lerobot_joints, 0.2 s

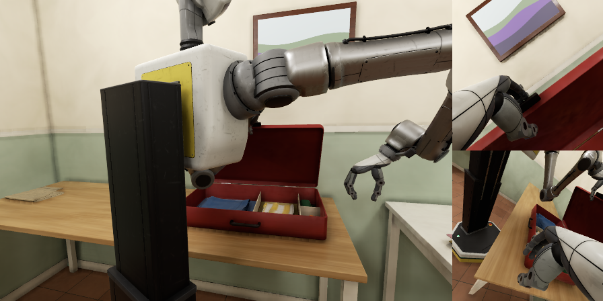R joints 78 80 -115 95 -32 51 65, 490 -341 233, 0 0 -100, -26 96 0, 39, tips 14 23 134, 25 78 135, 6 79 135, -12 79 132. L joints 31 8 -31 132 -39 -106 37, 578 180 447, 54 22 -81, -76 -30 -58, 43, tips 14 -21 134, 25 -79 135, 6 -80 135, -11 -81 132. Torso joints 883. Base. Camera -393 -532 509, 73 67 -14, 67 -74 -2
{"right_j1.pos": 77.7, "right_j2.pos": 79.9, "right_j3.pos": -115.4, "right_j4.pos": 95.0, "right_j5.pos": -31.7, "right_j6.pos": 51.2, "right_j7.pos": 65.1, "right_grip.pos": 38, "right_thumb_x.pos": 14.0, "right_thumb_y.pos": 22.9, "right_thumb_z.pos": 134.4, "right_index_x.pos": 25.1, "right_index_y.pos": 78.5, "right_index_z.pos": 135.4, "right_middle_x.pos": 6.1, "right_middle_y.pos": 78.6, "right_middle_z.pos": 135.4, "right_ring_x.pos": -11.5, "right_ring_y.pos": 79.3, "right_ring_z.pos": 131.6, "left_j1.pos": 30.7, "left_j2.pos": 8.3, "left_j3.pos": -31.0, "left_j4.pos": 131.8, "left_j5.pos": -39.1, "left_j6.pos": -105.7, "left_j7.pos": 36.6, "left_grip.pos": 41, "left_thumb_x.pos": 13.7, "left_thumb_y.pos": -20.9, "left_thumb_z.pos": 134.3, "left_index_x.pos": 24.7, "left_index_y.pos": -79.4, "left_index_z.pos": 135.0, "left_middle_x.pos": 6.3, "left_middle_y.pos": -80.4, "left_middle_z.pos": 135.2, "left_ring_x.pos": -11.4, "left_ring_y.pos": -80.7, "left_ring_z.pos": 131.5, "t1.pos": 883.4, "forward.pos": 0.0, "left.pos": 0.0, "turn_left.pos": 0.0}

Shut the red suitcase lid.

{"right_j1.pos": 77.7, "right_j2.pos": 79.9, "right_j3.pos": -115.4, "right_j4.pos": 95.0, "right_j5.pos": -31.7, "right_j6.pos": 51.2, "right_j7.pos": 65.1, "right_grip.pos": 38, "right_thumb_x.pos": 14.3, "right_thumb_y.pos": 22.9, "right_thumb_z.pos": 134.6, "right_index_x.pos": 25.2, "right_index_y.pos": 78.6, "right_index_z.pos": 135.6, "right_middle_x.pos": 6.1, "right_middle_y.pos": 78.8, "right_middle_z.pos": 135.5, "right_ring_x.pos": -11.5, "right_ring_y.pos": 79.2, "right_ring_z.pos": 131.6, "left_j1.pos": 27.8, "left_j2.pos": 8.0, "left_j3.pos": -34.5, "left_j4.pos": 133.8, "left_j5.pos": -42.0, "left_j6.pos": -104.8, "left_j7.pos": 37.2, "left_grip.pos": 41, "left_thumb_x.pos": 13.7, "left_thumb_y.pos": -20.7, "left_thumb_z.pos": 134.9, "left_index_x.pos": 24.7, "left_index_y.pos": -77.8, "left_index_z.pos": 134.7, "left_middle_x.pos": 6.3, "left_middle_y.pos": -80.5, "left_middle_z.pos": 134.9, "left_ring_x.pos": -11.4, "left_ring_y.pos": -79.8, "left_ring_z.pos": 130.9, "t1.pos": 883.3, "forward.pos": 0.0, "left.pos": -0.2, "turn_left.pos": 0.0}
